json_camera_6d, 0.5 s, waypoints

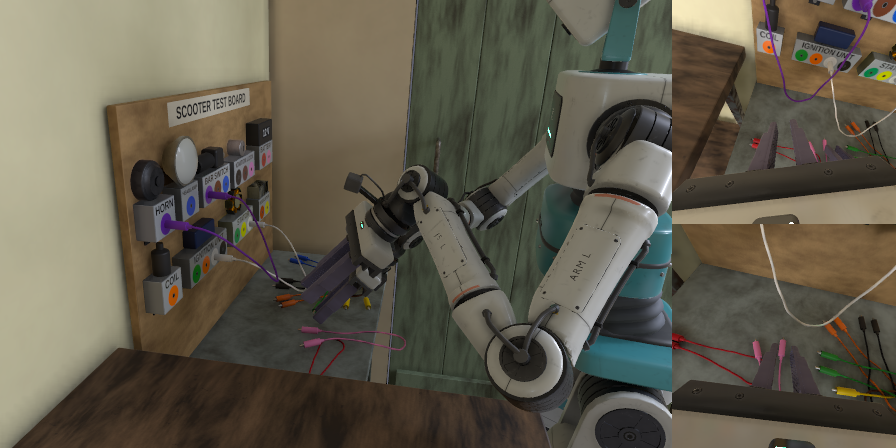R -31 190 1071, -66 69 30, 9 -32 94, 23. L -44 111 855, -68 63 38, -7 -56 82, 23. Base. Camera 1320, 3 -94 -33
{"right": {"position": [-0.031, 0.190, 1.071], "rotation": [-0.747, -0.647, -0.150, 0.091, -0.324, 0.942], "gripper": 0.023}, "left": {"position": [-0.044, 0.111, 0.855], "rotation": [-0.733, -0.534, -0.422, -0.067, -0.561, 0.825], "gripper": 0.023}, "base": [0.000, 0.000, 0.000]}

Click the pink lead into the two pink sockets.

{"right": {"position": [-0.044, 0.200, 1.074], "rotation": [-0.745, -0.650, -0.150, 0.089, -0.320, 0.943], "gripper": 0.023}, "left": {"position": [-0.044, 0.110, 0.856], "rotation": [-0.732, -0.535, -0.423, -0.067, -0.561, 0.825], "gripper": 0.023}, "base": [0.000, 0.000, 0.000]}
